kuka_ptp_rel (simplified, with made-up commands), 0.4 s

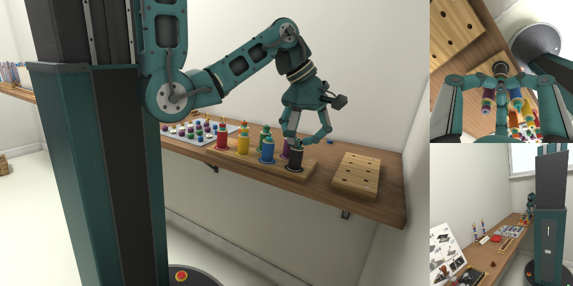R joints -59 -8 128 -21 -85 -151, 267 228 77, 0 0 -100, -91 -42 0, 15, tips 0 -17 136, 13 7 136, -13 8 136. Torso joints 715. Base. Camera 373 -322 278, -49 80 -36, 85 53 3

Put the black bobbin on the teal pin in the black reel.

PTP_REL {A1 0.00, A2 0.02, A3 0.16, A4 0.00, A5 -0.17, A6 -0.06}
GRIP(18.3)
SET_thumb({thumb_x 0.0, thumb_y -9.4, thumb_z 4.0})
SET_index({index_x 10.5, index_y 6.2, index_z 6.9})
SET_middle({middle_x -10.2, middle_y 6.0, middle_z 6.2})
